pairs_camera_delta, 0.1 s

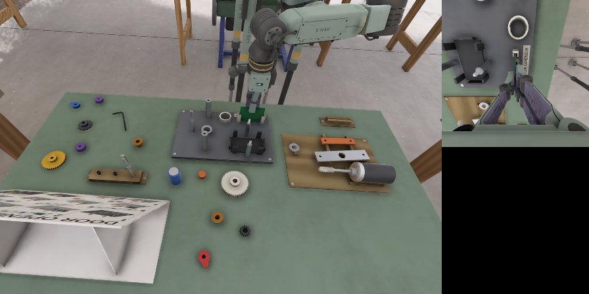R 101 -129 717, -3 60 80, 4 -80 60, 1. Base. Camera 1411, 4 -60 -80

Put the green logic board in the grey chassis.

position x=+0 y=+0 z=+0 grip=+15
